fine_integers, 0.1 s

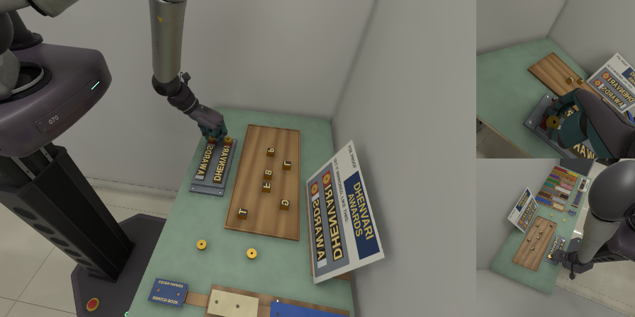R 332 294 50, 0 0 -100, 99 15 0, 18, tips 14 28 124, 24 60 124, 6 62 125, -10 41 57, -21 41 52. Base. Camera 546 -294 610, -14 67 -73, 98 22 1
33247,29414,5037,-20410,-23860,-66,1759,1416,2837,12425,2402,5976,12449,609,6214,12506,-969,4109,5714,-2150,4082,5152,0,0,0

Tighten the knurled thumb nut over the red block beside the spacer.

33192,29348,5078,-26585,-16745,-54,264,1729,5190,11618,2218,5210,12176,555,5270,12112,-980,4125,5702,-2120,4103,5107,16,3,-4
